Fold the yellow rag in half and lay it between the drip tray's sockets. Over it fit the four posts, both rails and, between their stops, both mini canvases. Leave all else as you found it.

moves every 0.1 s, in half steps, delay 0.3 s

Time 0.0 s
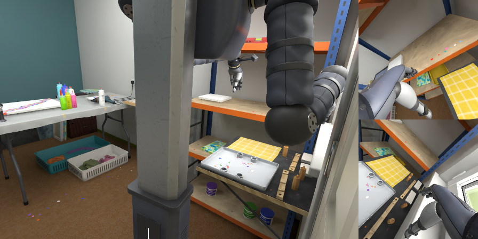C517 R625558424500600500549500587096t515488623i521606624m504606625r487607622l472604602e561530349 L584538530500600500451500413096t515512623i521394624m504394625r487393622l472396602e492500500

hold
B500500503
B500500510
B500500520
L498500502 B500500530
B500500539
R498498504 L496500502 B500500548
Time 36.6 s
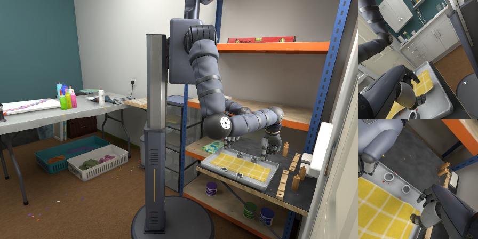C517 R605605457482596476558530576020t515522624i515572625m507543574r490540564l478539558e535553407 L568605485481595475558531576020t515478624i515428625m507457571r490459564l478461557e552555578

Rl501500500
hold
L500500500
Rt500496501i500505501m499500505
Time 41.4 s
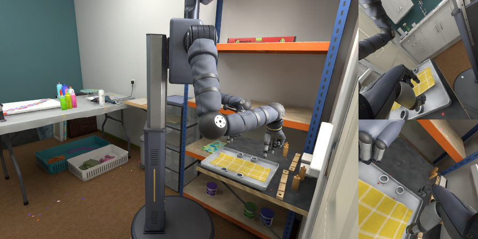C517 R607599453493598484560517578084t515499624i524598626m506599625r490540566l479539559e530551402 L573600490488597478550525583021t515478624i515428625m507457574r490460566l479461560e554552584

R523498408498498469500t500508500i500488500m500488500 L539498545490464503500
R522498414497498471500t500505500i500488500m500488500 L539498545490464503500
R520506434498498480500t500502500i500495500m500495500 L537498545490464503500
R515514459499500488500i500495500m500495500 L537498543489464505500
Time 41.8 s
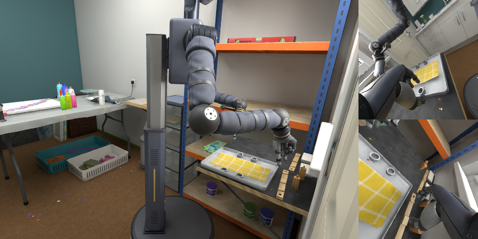C517 R613598434515597483561504579053t515516624i524584625m506584625r490540566l479539559e522543392 L581599500493594467526533591021t515478624i515428625m507457574r490460566l479461560e545552595

R508510481499500494500t500498500i499500500m500499500 L533498540490468503500
Rt500503500i500497500m500497500 L528500534492474501500
Rt500502500 L516500518496484502500
Rt501505500i500497500m500498500 L505500507
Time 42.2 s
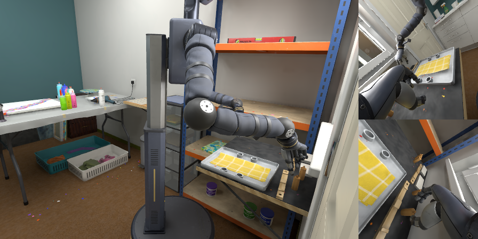C517 R618599421528594482561497579041t515519624i524575625m506576625r490540566l479539559e518538387 L589598509500591459500541591021t515478624i515428625m507457574r490460566l479461560e536551602

R498502500t500499500i500499500m500499500 L500500500500500500500
Rt500499500
Rt500499500i500501500
hold
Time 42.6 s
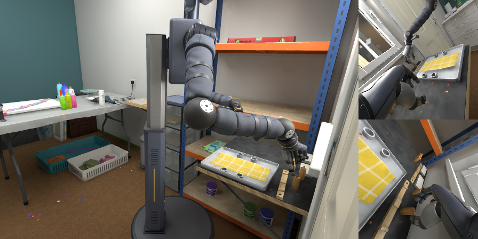C517 R618599421529594482561497579036t515521624i524573625m506573625r490540566l479539559e518537387 L592598512504590457491543590021t515478624i515428625m507457574r490460566l479461560e532551605

hold
R504512498
R511526495
R513534493
R513536493500500498500
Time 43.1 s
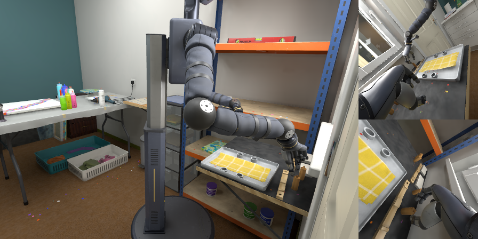C517 R618600421529594482561497579038t515520624i524573625m506573625r490540566l479539559e518537386 L592598512504590457491543590021t515478624i515428625m507457574r490460566l479461560e532551605

R509534493e508516517
R507526495e506514515
R504514498e505508507
hold
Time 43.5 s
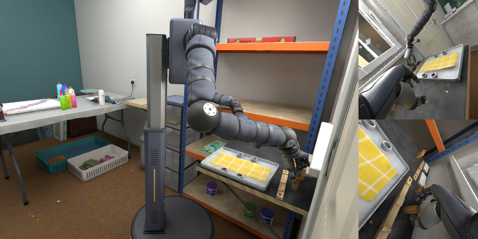C517 R621607420529594482561496579038t515520624i524573625m506573625r490540566l479539559e520540389 L592598512504590457491543590021t515478624i515428625m507457574r490460566l479461560e532551605

R500500500
hold
Rt500504500i500496500m500496500
Rt500505500i500495500m500495500
Ri500495500m500495500
Rt500504500i500495500m500495500
